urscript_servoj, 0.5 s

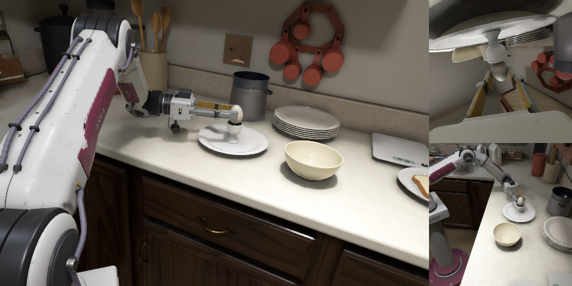R joints 20 59 74 92 -89 133, 516 -469 104, -35 -94 -3, 94 -35 0, 42. Camera -266 -109 413, 83 -34 -44, -33 -94 9
servoj([0.3404, 1.0219, 1.3001, 1.6027, -1.5578, 2.3236])
rq_move(181)

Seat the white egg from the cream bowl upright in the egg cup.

servoj([0.3404, 1.0484, 1.2952, 1.6026, -1.5571, 2.3447])
rq_move(188)
